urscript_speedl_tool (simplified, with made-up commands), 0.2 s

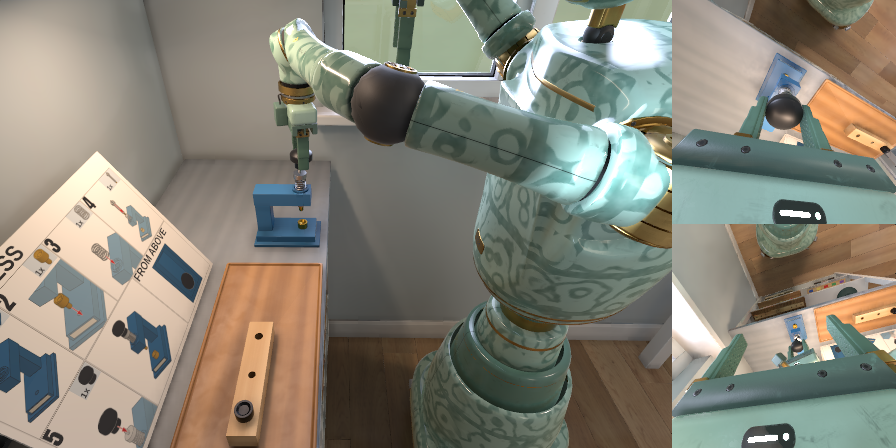R 111 182 722, 0 100 0, -7 0 -100, 110. L -69 392 727, -1 100 0, 26 0 -97, 44. Base. Camera 589, 0 61 79, 100 -1 0

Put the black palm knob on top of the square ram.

right: speedl(in_tool([0.000, 0.000, 0.000, 0.00, 0.00, 0.00]), a=5)
right: rq_move(0)
left: speedl(in_tool([0.001, 0.010, -0.005, 0.00, 0.00, 0.00]), a=5)
left: rq_move(175)
set_base([0.000, 0.000, 0.00])
